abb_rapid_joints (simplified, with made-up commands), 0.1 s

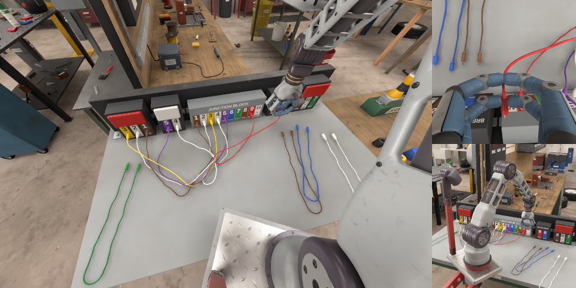R joints -9 30 108 1 41 -109, 771 84 157, 1 2 -100, -46 89 1, 0, tips 19 -6 131, 18 6 131, -18 11 129, -18 -10 129. Torso joints 484. Base. Head 16 55. Camera 243 210 594, 55 16 -82, 28 -96 0
MoveAbsJ [-8.6,30.2,107.7,1.3,41.2,-109.5], v10, fine, tool0;
g_MoveTo 0.0;
Set_thumb [18.5,-6.1,130.5];
Set_index [18.4,6.1,130.8];
Set_middle [-18.4,10.6,128.8];
Set_ring [-18.4,-10.4,129.1];
Set_torso [483.8];
Set_base [0.0,0.0,0.0];
Set_head [16.2,55.1];

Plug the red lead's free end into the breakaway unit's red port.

MoveAbsJ [-4.5,35.5,105.0,1.1,38.5,-113.5], v400, fine, tool0;
g_MoveTo 0.3;
Set_thumb [18.5,12.8,115.5];
Set_index [18.4,-22.3,106.9];
Set_middle [-18.4,-15.3,109.6];
Set_ring [-18.4,16.0,108.9];
Set_base [-0.1,0.0,0.0];
